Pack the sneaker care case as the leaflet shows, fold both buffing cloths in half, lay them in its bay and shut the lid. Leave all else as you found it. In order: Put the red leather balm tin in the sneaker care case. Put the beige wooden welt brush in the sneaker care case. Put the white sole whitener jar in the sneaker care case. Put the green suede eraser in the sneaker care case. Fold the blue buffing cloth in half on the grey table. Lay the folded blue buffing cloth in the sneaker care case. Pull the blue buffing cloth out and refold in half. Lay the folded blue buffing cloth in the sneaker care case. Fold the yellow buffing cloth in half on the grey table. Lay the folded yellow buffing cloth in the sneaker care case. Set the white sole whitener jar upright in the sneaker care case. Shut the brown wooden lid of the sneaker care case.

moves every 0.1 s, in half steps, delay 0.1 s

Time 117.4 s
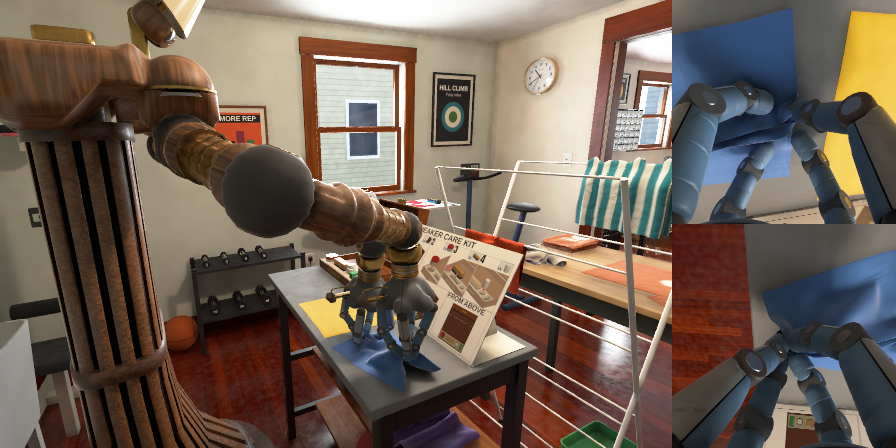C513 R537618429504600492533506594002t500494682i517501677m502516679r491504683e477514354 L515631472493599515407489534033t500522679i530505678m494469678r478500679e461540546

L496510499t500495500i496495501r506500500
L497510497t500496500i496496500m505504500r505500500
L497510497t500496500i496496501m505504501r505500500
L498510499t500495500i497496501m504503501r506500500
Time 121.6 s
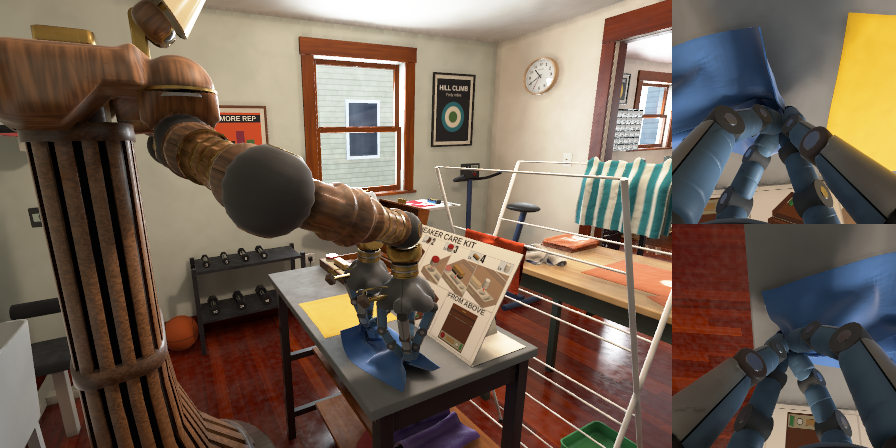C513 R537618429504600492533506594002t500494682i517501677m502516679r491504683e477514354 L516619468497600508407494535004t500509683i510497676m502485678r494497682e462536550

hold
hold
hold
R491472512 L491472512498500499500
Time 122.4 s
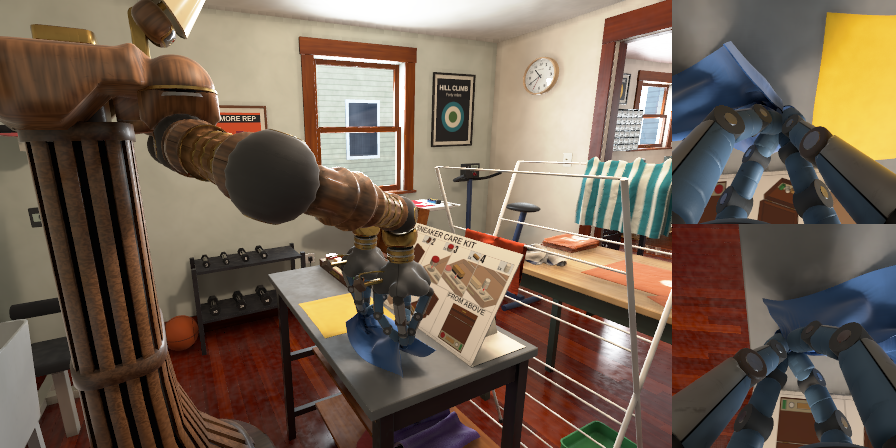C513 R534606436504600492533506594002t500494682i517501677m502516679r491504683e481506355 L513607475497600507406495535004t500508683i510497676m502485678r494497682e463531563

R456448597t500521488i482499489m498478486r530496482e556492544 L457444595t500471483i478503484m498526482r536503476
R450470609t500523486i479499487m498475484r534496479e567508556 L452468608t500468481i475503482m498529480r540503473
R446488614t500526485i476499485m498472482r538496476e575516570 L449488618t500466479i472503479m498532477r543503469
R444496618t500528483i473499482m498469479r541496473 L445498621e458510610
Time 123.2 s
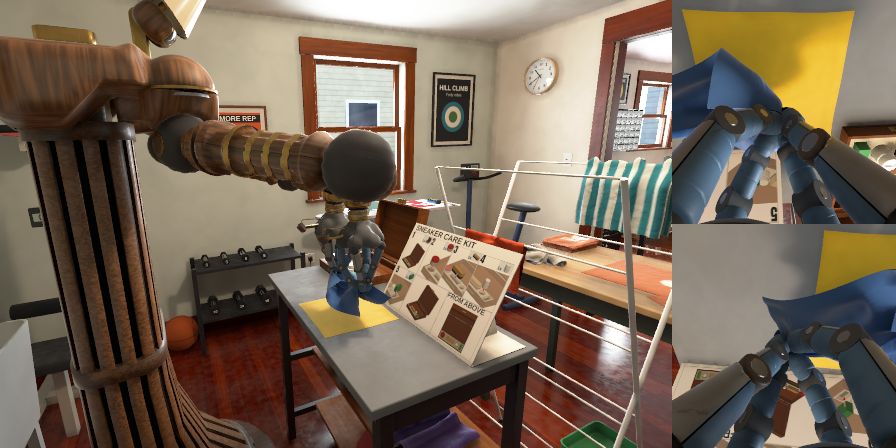C513 R512596483504600492534506594001t500495681i516502677m502516679r492504683e511512389 L493596522498600507407496535004t500508683i509497676m502485678r495497681e445531613

R444498618 L445498622e429470602
R444498618 L445498621e419486594
R444498618502500501500t500527483i473498482m498468478r541495473 L445498621e411494587
R445496616t500521488i481498488m498476485r532495481 L445500621e404492582
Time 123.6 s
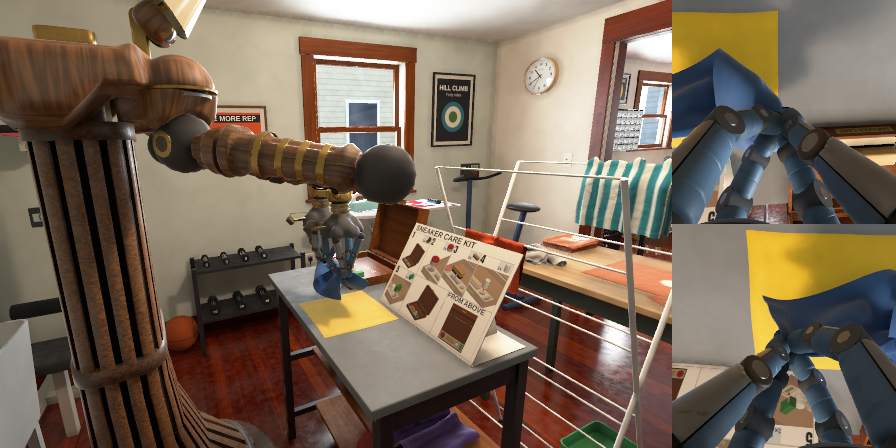C513 R500596509504600492534507594001t500495681i516502677m502516679r492505683e522517418 L481596548498600507407495535004t500508683i509497676m502485678r495497681e426526635

R443496615t500516492i487498493m498483491r524496487 L446500619
R443498615 L446498619
R445498616502502501500e504514636 L446498619e389484564
R449498616t500518490i485499491m498481489r527496485e496508635 L448498619t500472484i479503486m498525484r534503478e388476555
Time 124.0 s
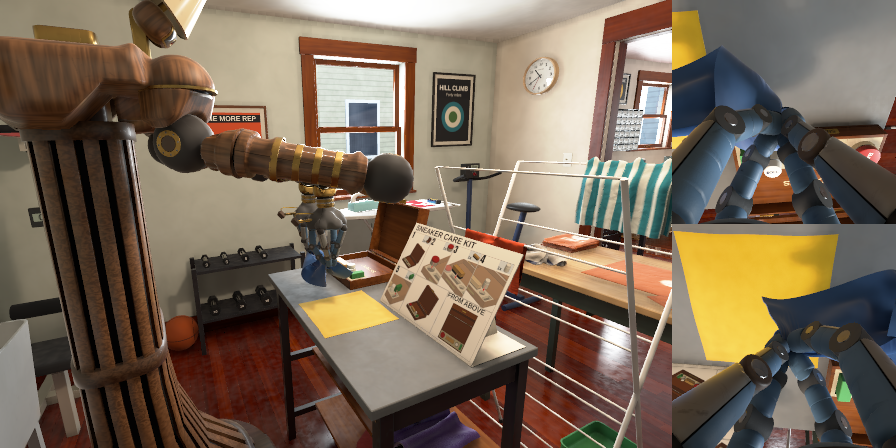C513 R488596535504600492535507594002t500494682i517501677m502516679r491504683e525521449 L469596574497600507407495535004t500508683i509497676m502485678r495497681e401524651

R458498617t500521488i482499489m498478486r531496482e486510627 L457498618t500478489i487503492m498517490r525503486
R487502610t500524487i478499487m498474484r535496479e482504608 L487500612t500480490i490503494m498515492r522503488
R525504601t500526485i475499484m498471481r538496476e483500583 L524504604t500477488i486503491m498519489r526503485
R565508579t500529482i473499481m498468478r541496472e488498551 L562508582t500475486i483503488m498523486r531504481
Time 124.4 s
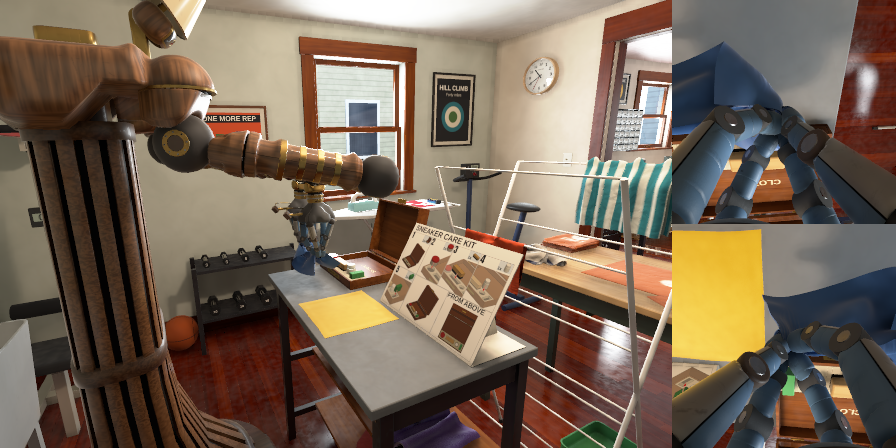C513 R482596561503600491535507593001t500495682i517501677m502515679r492504683e521521473 L464596600497600507407495535004t500508683i510497676m502484678r494496682e382520658

R592510557t500531481i470499479m498465475r545496469e494494528 L590508558t500473484i480503486m499526483r535504478
R604510542e498492518 L601508543t500470483i477503484m498529481r538504475
R601510537e496496518 L599510538t500468481i474503481m498532478r541504471
R593512536e493502519 L590512535t500467480i473503480m498533477r542504470
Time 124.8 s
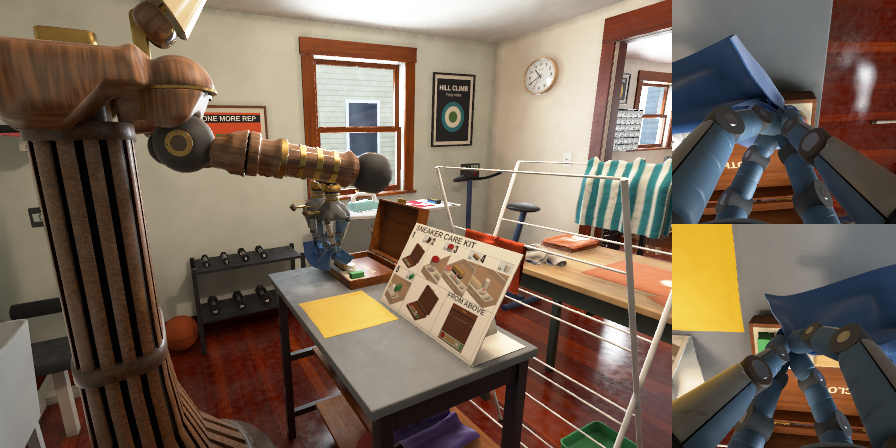C513 R498598573503600491535507593001t500495681i516502677m502516679r492505683e520520478 L480598613496600507407494535004t500508683i509497676m502484678r494496682e390519656

R588514534e490502526 L584512533e562520471
R583518530e489502530 L580516531e563528468
R580520527e488504532 L577522528e561518467
R577526524e486508533 L574526525
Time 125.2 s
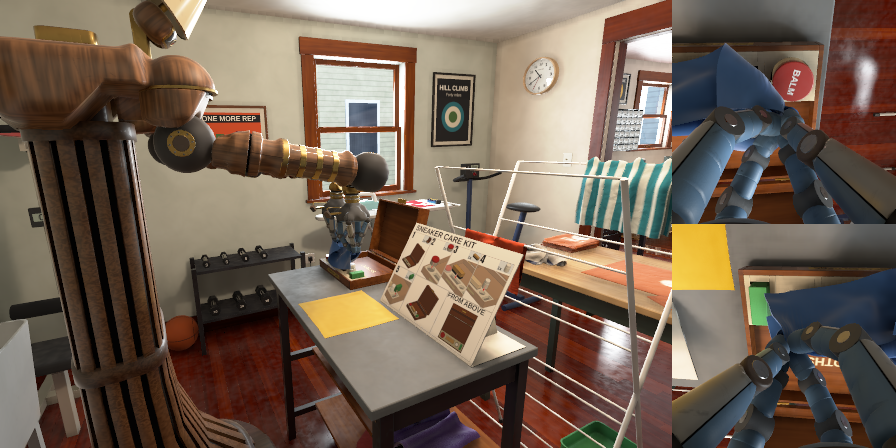C513 R519602583502600491535507593001t500495681i516502677m502516679r492505683e518520486 L500603623496600507407494535003t500507682i509496676m502484678r494496682e406522649

R573530520 L571528522
R567534520 L565532521
R563538519501500496500 L559538519
R558542517 L553542517
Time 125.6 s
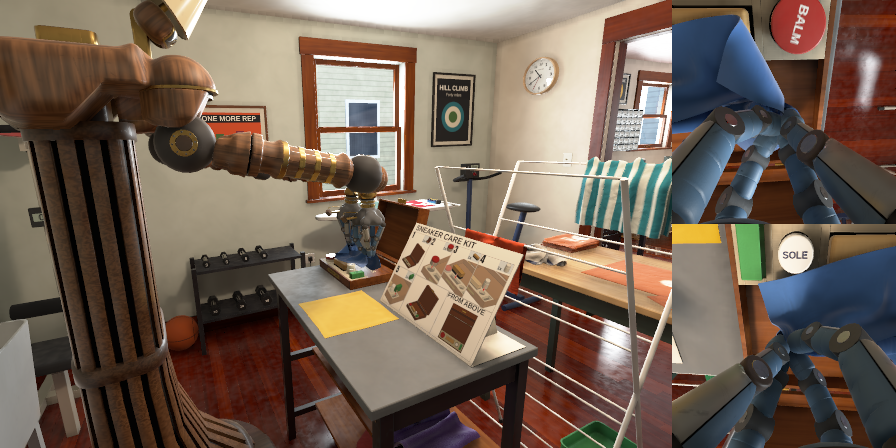C513 R532609589502600492535507593001t500495681i516502677m502516679r492505683e515522492 L514609629496600507407494535003t500507682i509496676m502484678r494496682e414524644

R552544515 L550544516
R548546509 L544546514
R545544506 L538546512e546516455
R535542502 L528542510
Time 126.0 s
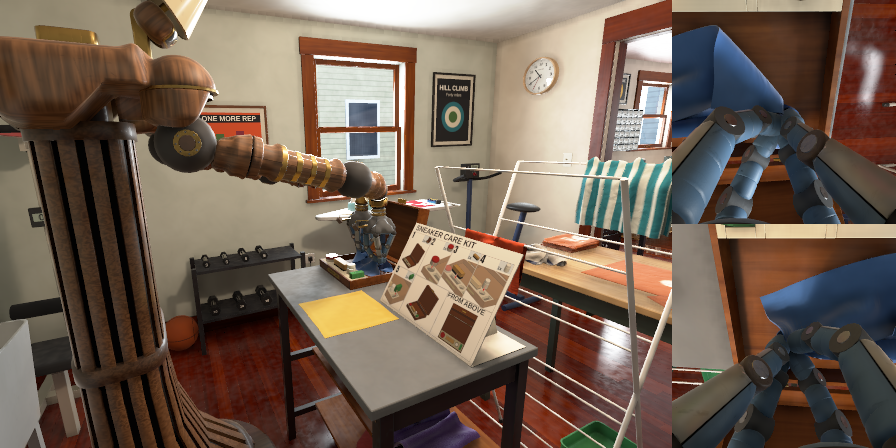C513 R544620594503600492535507593001t500495681i516502677m502516679r492505683e507527504 L526620635496600507407494535003t500507682i509496676m502484678r494496682e426529634

R528536500 L521534508
R517518495 L511520500
R506504494
Rt500528483i473498482m498468478r541495473 Lt500470482i476504483m498530480r539504473
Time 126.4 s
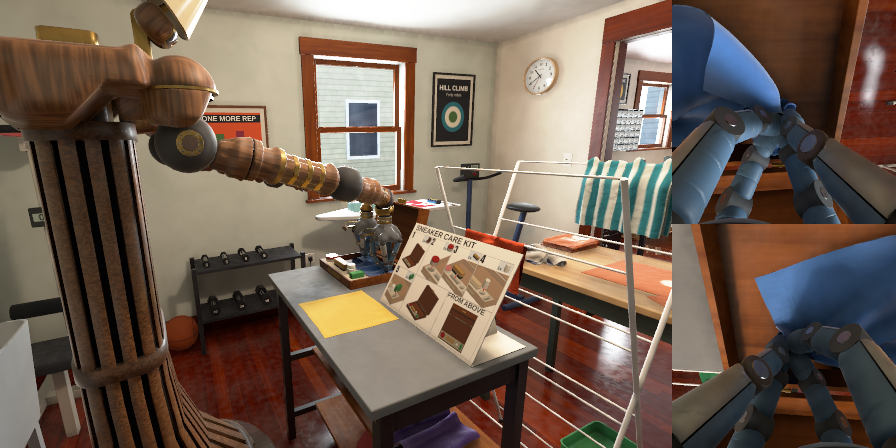C513 R548626595503600492535506593001t500495681i516502677m502516679r492505683e503530508 L530627637496600507407494535003t500507682i509496676m502484678r494496682e430531630

Rt500521488i481498488m498476485r532495481 Lt500476487i484504489m498523486r530504481
Rt500516492i487498493m498483491r524496487 L499498497t500482490i490504494m498516491r523504487
hold
R498498493m498483490 L499498496t500481490r523504487
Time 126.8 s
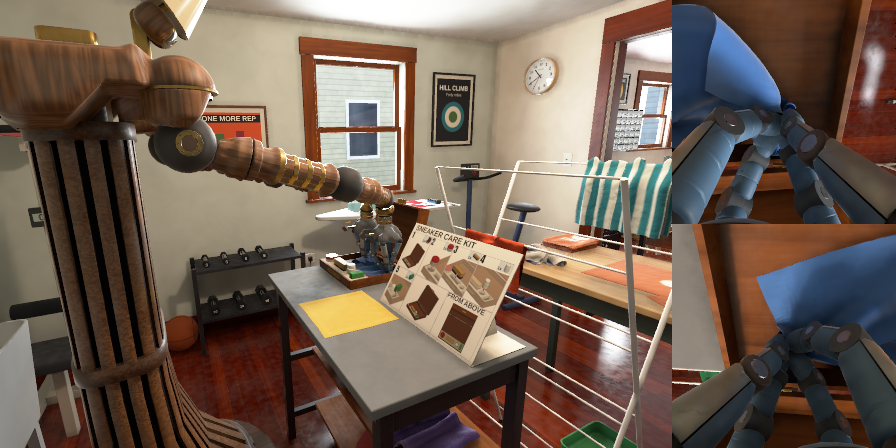C513 R549626595504600492535506593001t500495682i517501677m502516679r491504683e503530507 L530627637497600507407494535005t500508683i509497676m502484679r494496682e429531630

R499498491 L502498494
hold
hold
hold
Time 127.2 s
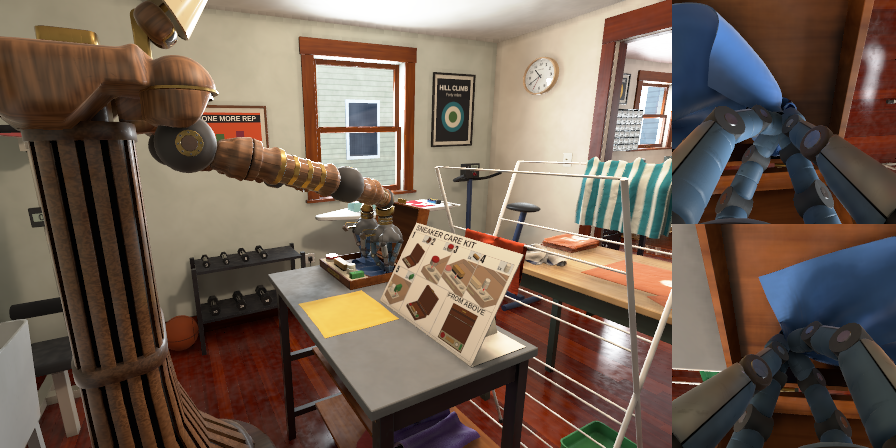C513 R549627594504600492535506593002t500495682i517501677m502516679r491504683e504530507 L530627636497600507407494535005t500508683i509497676m502484678r494496682e430531629

hold
hold
R498496495t500513493i489499494m498486492r521496489 L497496497t500484492i493503495m498513492r519504490
R498494495t500498498i501499498m498499496r503496496 L498494495t500501498i506503500m498501497r501504497
R497492497t500484497i513499500m498514499r482496497 L498492495t500516497i520503502m499486500r480504498
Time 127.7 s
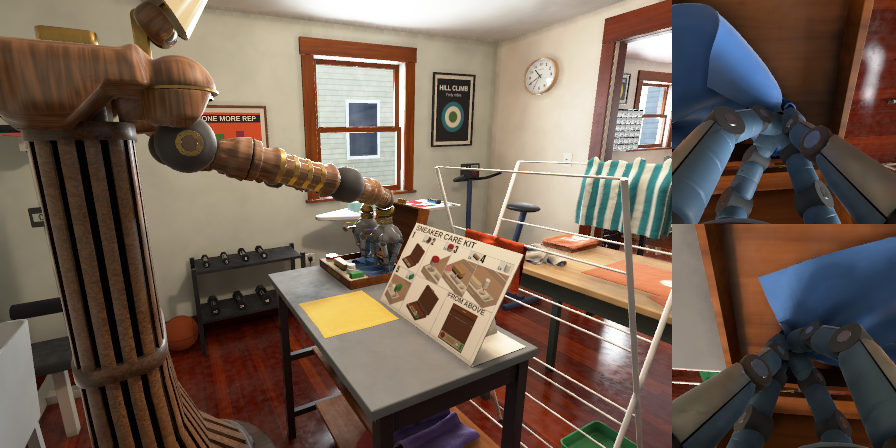C513 R549627594504600492535506593002t500494682i517501677m502516679r491504683e504530506 L530627636497600507407494535004t500508683i509497676m501484678r494495682e430531630

R495490496t500472498i517500502m498519501r476496498 L498490495t500525496i524502503m499481501r474504496
R493486495t500475498i517500502m498520502r473497496e498490512 L496486494t500523497i520501503r479502497
R493484495i509500501m500510501r484499498 L494484494r483501500
R492478497 L494478494
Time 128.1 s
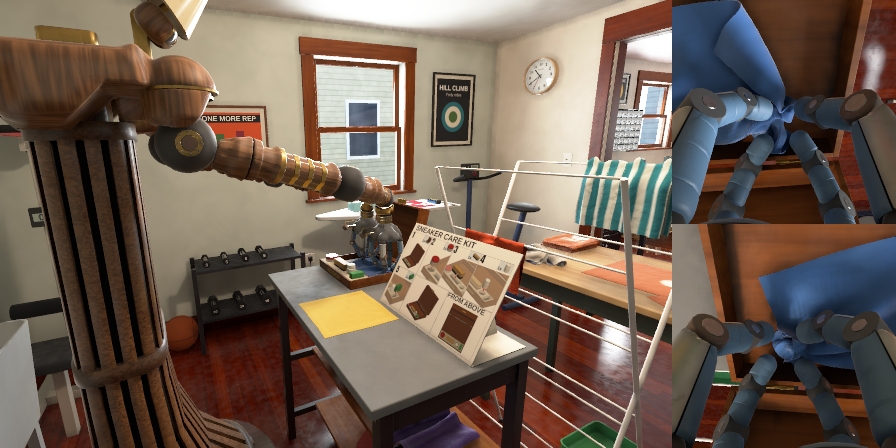C513 R548625594504600492535506593047t500467679i533500678m500534679r468500679e506528505 L530624636497600508407495535046t500533679i532500678m500467678r472499678e429530631

R489474494r499500500 L492474493t500501500
R484466486505500504500 L479468494496500499500
R476460472509500505500 L465460496492500497500e465490532
R469450457511500504500 L449450500489500496500e445486546
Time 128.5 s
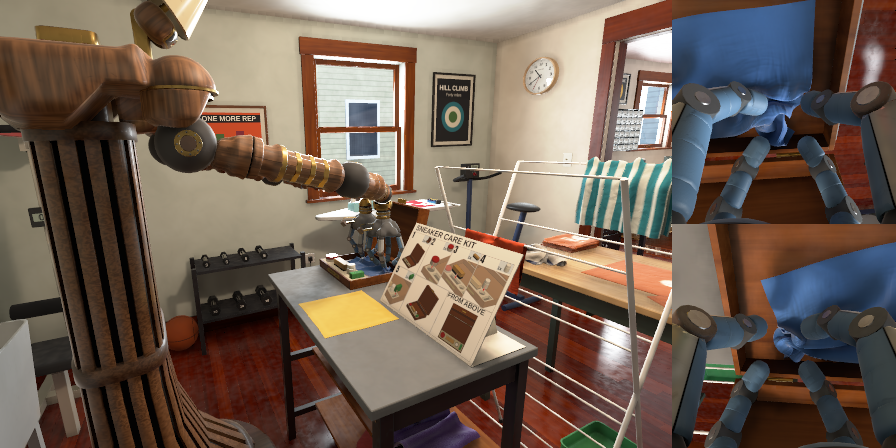C513 R546619592503600494535504593051t500465679i535500678m500535679r465500678e511526496 L526619635498600506407496535050t500535679i535500679m500465679r465500679e423528637

R462444446509500505500 L437444503489500496500
R464444442505500504500 L433444508
R467452443503500503500e525486437 L436452511
R475464452 L451464512497500501500
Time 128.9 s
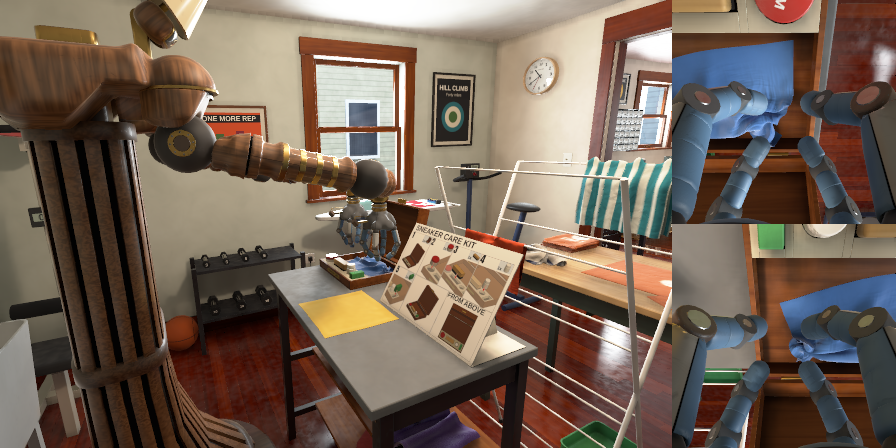C513 R538607582502600500535499594051t500465679i535500678m500535679r465500678e520522477 L513607636501600501406501535050t500535679i535500679m500465679r465500679e407525648

R483476466 L468476507
R492486482 L482488502
L494494500
hold
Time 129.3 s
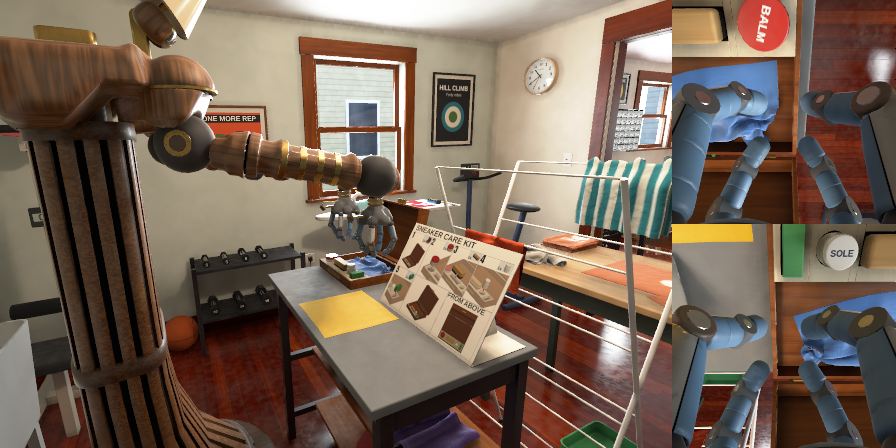C513 R535603576501600501535499594051t500465679i535500678m500535679r465500678e522521472 L507603638501600500406501535050t500535679i535500679m500465679r465500679e403524650

hold
hold
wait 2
R498498499 L497496497
hold
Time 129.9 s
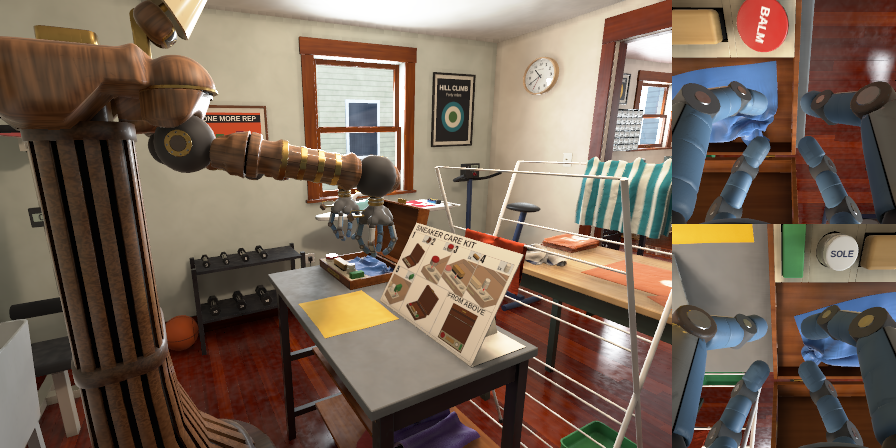C513 R535603576500600500535500594051t500465679i535500678m500535679r465500678e522521472 L507603638500600500406500535050t500535679i535500679m500465679r465500679e403524650

L499498497
hold
hold
R500512511500492500500t500494500i506500500m500506500r494500500 L509512486500498500500t500505500i505500500m500494500r494500500
R502528529500484500500t500493500i507500500m500507500r493500500 L520530475500496500500t500511500i511500500m500489500r489500500
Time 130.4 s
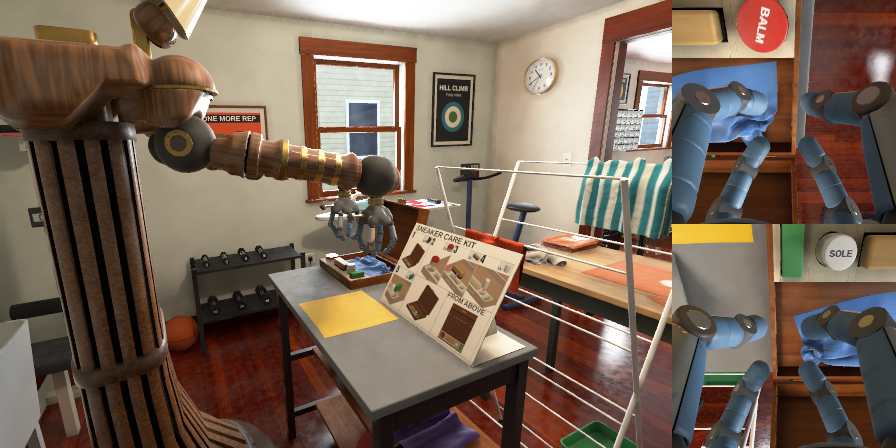C513 R535603576500600500534500594051t500465679i535500678m500535678r465500678e521522474 L507603638500600500406501535051t500535679i535500679m500465679r465500679e404525650

R503542546500476500500 L528546465500494500500e542520473
R504550553500472500500t500498500 L533554461500492500500
R503554550501474498500 L527558467503492499500
R503556539501478498500e469520563 L518554475
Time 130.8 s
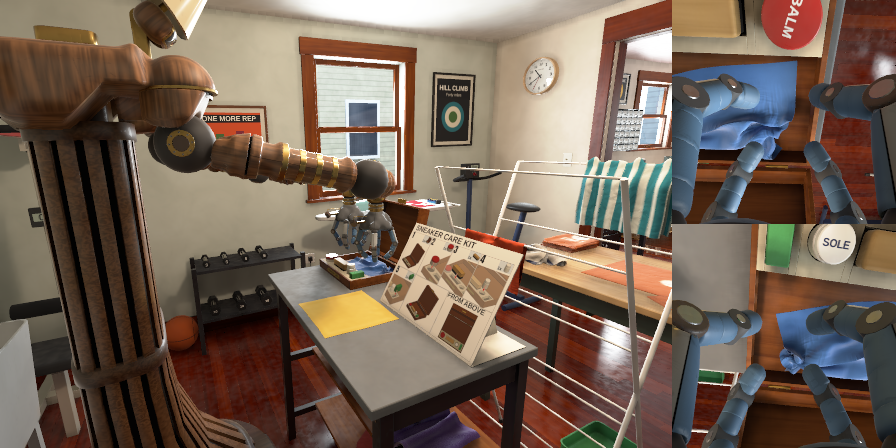C513 R536613587499600499517501599064t500458679i542500678m500542679r458500679e516526487 L514614631500600499405500530072t500546679i545500679m500455679r455500679e412530644

R501550522501486498500 L508546484501498498500
R499544508 L503538492
R498538499 L499534496
R499532497503500499500 L499528496
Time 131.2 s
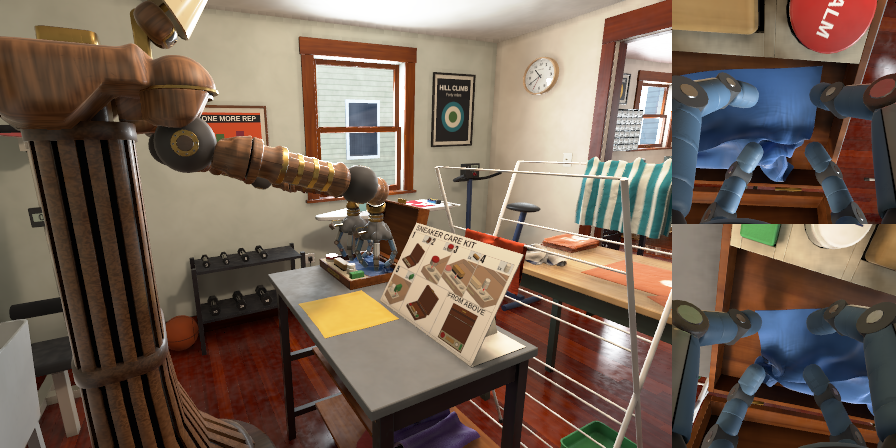C513 R536624592500600499508501600064t500458679i542500678m500542679r458500679e512531493 L516625628500600500404500529072t500546679i546500679m500454679r455500679e413535641

R499522497 L501520498
R499514497 L501512498
R501510498 L499508497e514500492
R499508497 L499508497
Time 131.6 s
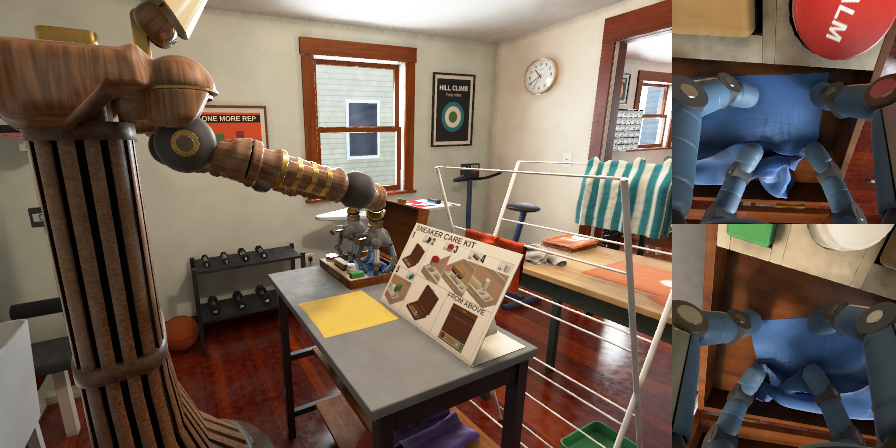C513 R537629592500600500508500600064t500458679i542500678m500542678r458500679e511533493 L516629628501600500404501529072t500546679i546500679m500454679r454500679e414537640

R499504497
L499502497
Ri500500501m500500501r500501501
Lr499500500
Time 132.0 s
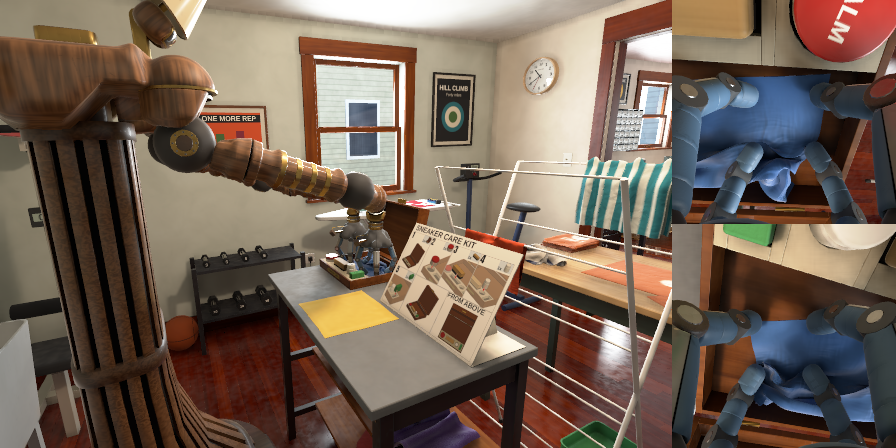C513 R537630592500600500508500600064t500458679i542500678m500542678r459500678e510533494 L516630628501600500404501529072t500546679i546500679m500455679r455500679e414537640

Rt500503500i498500501m500499501r501501501 Lt500497500i497500500m500502500r503500500
Rt500505500i495500500m500495500r504501500 Lt500494500i495500500m500504500r505500500
Rt500505500i494500500r505500500
Rt500505500m500494500r505500500 Lt500494500i495500500m500505500r506500500
Rt500505500i499500499m500495500r506500500 Lt500498499i495500500m500505500r506500499
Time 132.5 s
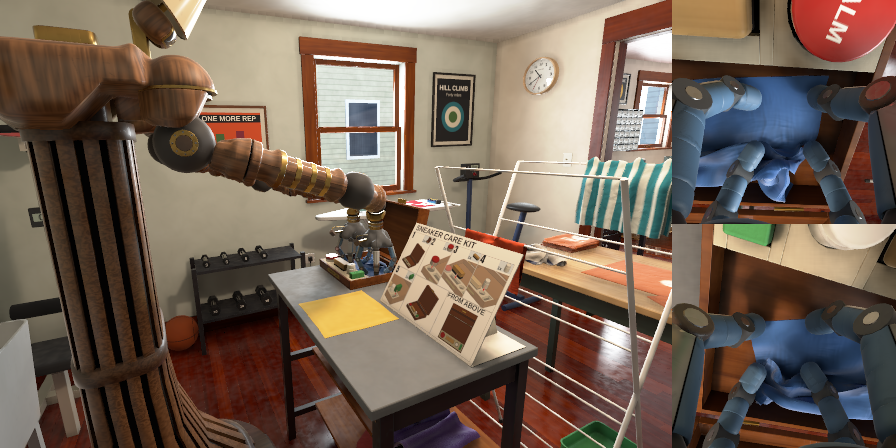C513 R536630592500600500508500600053t500464679i540499680m500537679r461500679e510533494 L516630629500600500404500529065t500542680i541500679m500458679r459500679e414536640

Rt500505500m500495500r506500500 Li495500500m500505500r506500500
Rt500505500m500495500r506500499 Li495500500m500505500r505500500
Rt500505500m500495500r501500500 Li495500500m500505500r505500500
Rt500505500m500495500 Li495500500m500505500r506499500
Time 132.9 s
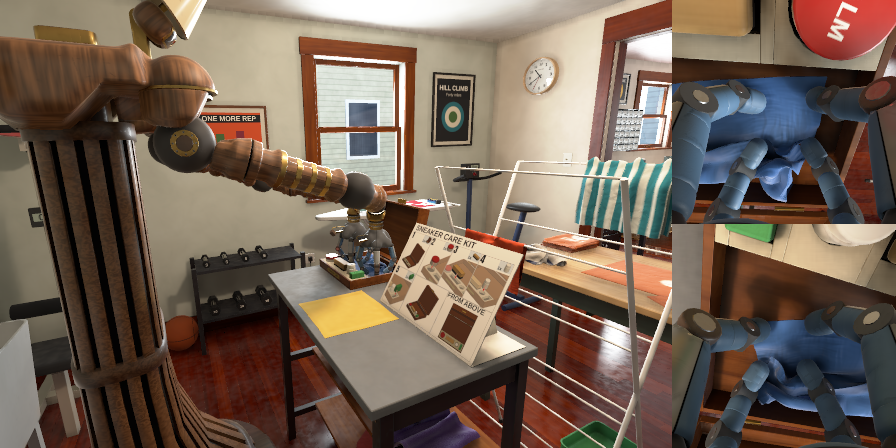C513 R537630592501600500508500600041t500470679i540500679m500531679r464500679e510533494 L517630629501600500404501529059t500541679i535500679m500463679r463501679e414536640

Rt500505500m500494500 L498502495i495500500m500505500r506499500
Rt500505500m500494500 Li494500500m500506500r502499499
Rt500505500m500494500 Li494500500m500506500r501499499
Rt500505499m500493499 Li494500500m500506500
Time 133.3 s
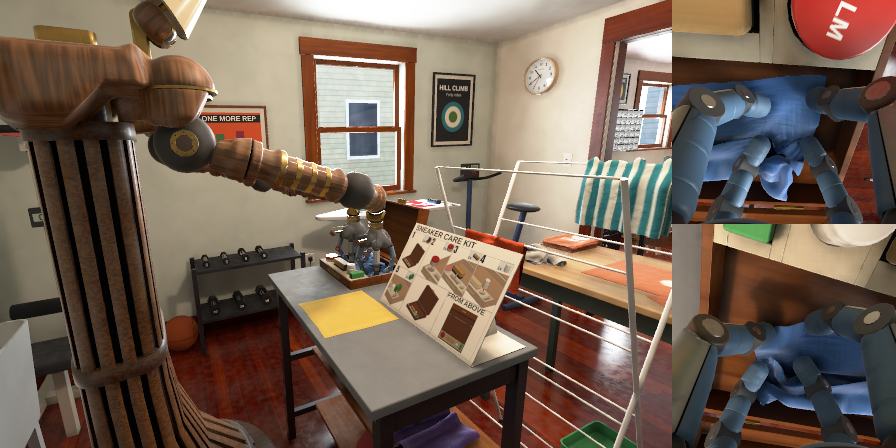C513 R537630592501600500508499600031t500476679i540500679m500526680r463499679e511533494 L517630628501600500404501529054t500541678i530500679m500468679r464501679e414536640

Rt500506500m500498499 Lt500501500i494500499m500506499
Rt500505500 Li494499499m500507499
Rt500504500 Li493499499m500506499
Rt500505500 Lm500506500
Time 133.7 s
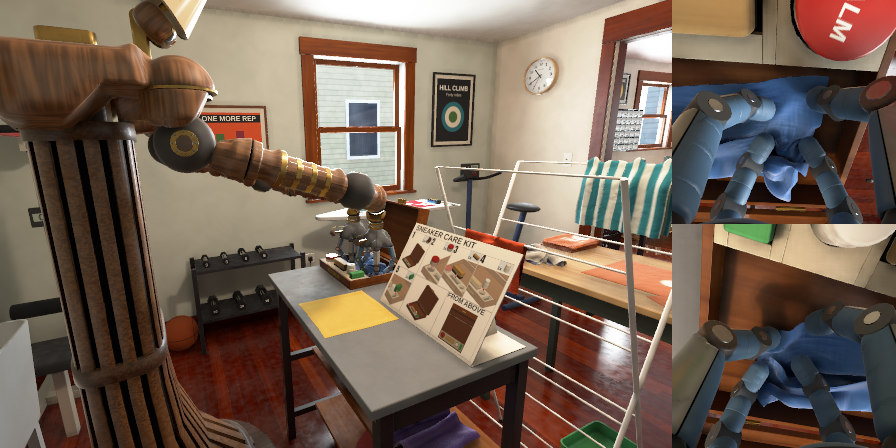C513 R537630592501600500508500600022t500482679i540500679m500524679r464500679e510533493 L517630628501600500404501529049t500542678i524500679m500474679r465500679e414537640

Rt500505500 Li495500500m500506500
Rt500505500 Li495500500m500501499
Rt500505498i495500499m500494498r507499498 Li495500500
Rt500513492i481500493m500481490r520499491 Li495500500
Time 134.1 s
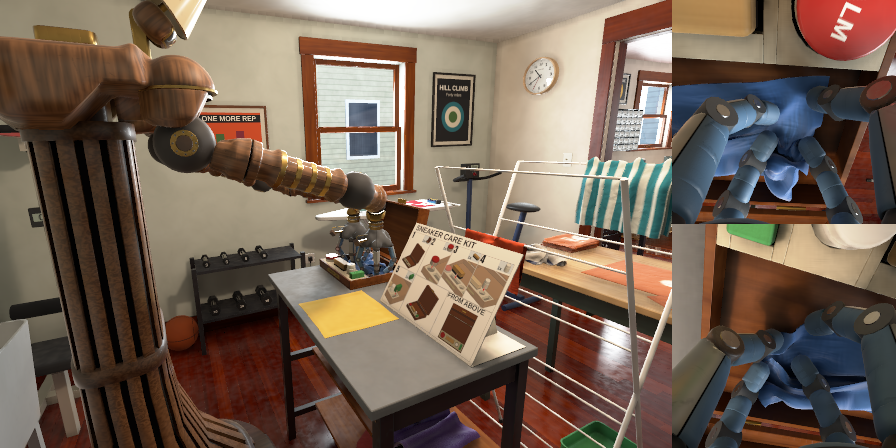C513 R537630592500600500508500600017t500487679i539500678m500523679r465500679e510533494 L517630628501600500404501529047t500542678i518500679m499476679r465500679e414537640

Rt500521486i469500486m500469482r532500484 Li494500500
Rt500519486i470500484m500472481r530500483 Li494500499m500499500
Rt500515489i482500490m500477484r519500489 Li493500499
Rt500516489i493500496 Li493500499
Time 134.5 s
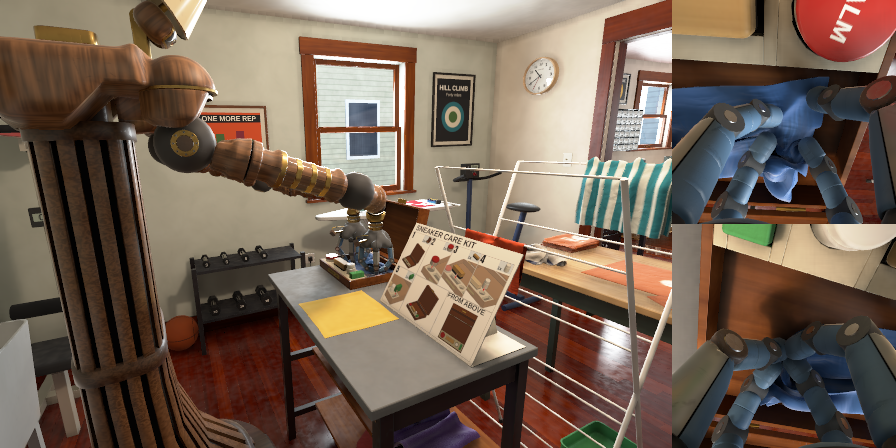C513 R537630592500600500508500600000t500495674i513500667m501511673r483501671e510533494 L517630628501600500404501529048t500542678i513500679m500475678r465500679e414537640

Rt500516490i493500497 Li494500499
Li494500500
Rt500516489m500477485r517499490 Li493500501
Rt500517489i492500496 Li493500501
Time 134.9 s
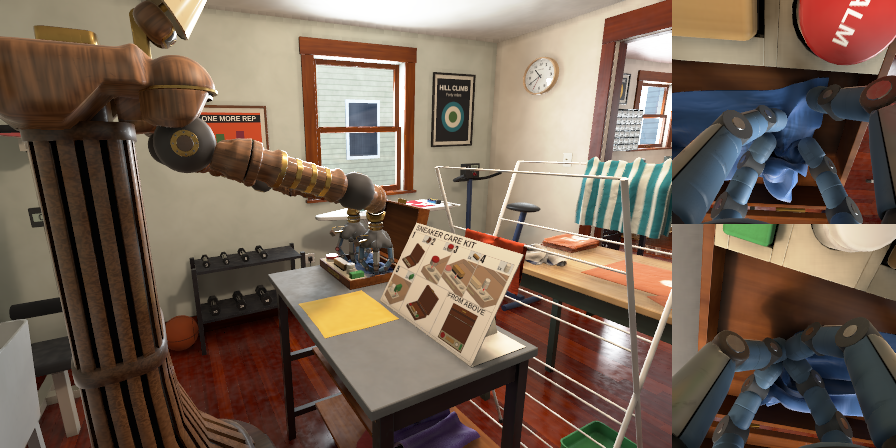C513 R537630592500600500508500600000t500495675i513501668m501512674r483502672e510533494 L517630628501600500404501529048t500542678i508500680m500474678r465500679e414537640

Rm499476484r518498489 Lt500496499i490500496m500505498r506500498
Ri492500495 Lt500487496i481501485m500518491r520500492
Rt500520486i491500494m498477484 Lt500479491i471501474m500529483r531500484
Rr517497490 Lt500479490i473500478m500529482r530500483
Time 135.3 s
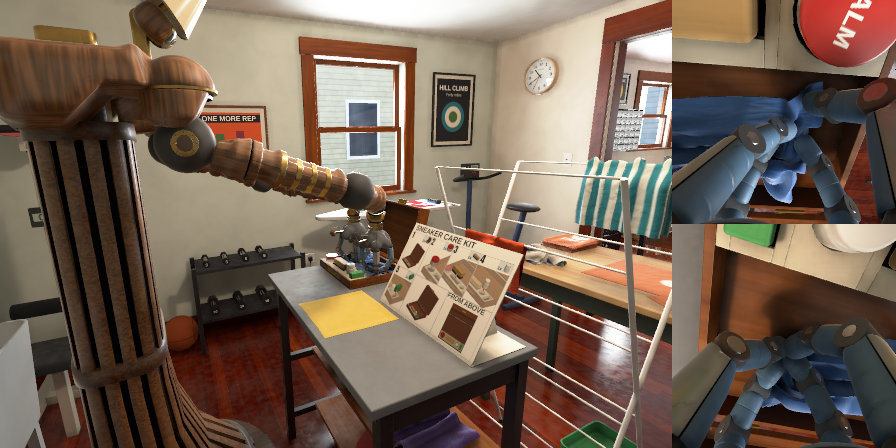C513 R537630592500600500508500600000t500494676i513499669m502509673r485503671e510533494 L517631628501600500404501529023t500529674i490502670m500487672r477500674e414537639

Lt500486494i479498488r524500486
Ri490501494 Lt500494498m500516489r524502486
Li492492496m499509496r516506492
R498500499 L499498496t500497500i494492495
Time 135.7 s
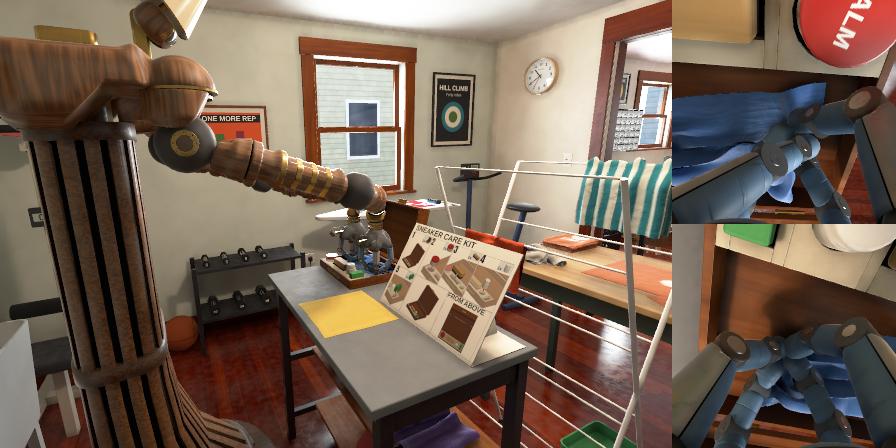C513 R537630592500600500508500600000t500494677i513499669m502509673r485503671e510533494 L517630628501600500404501529000t500518670i475508662m503503663r489493669e414537640

Lt500494498i494492495m497508497r516507492
Lt500487496m497513496r521507490
Lr521507489
Lm496512494
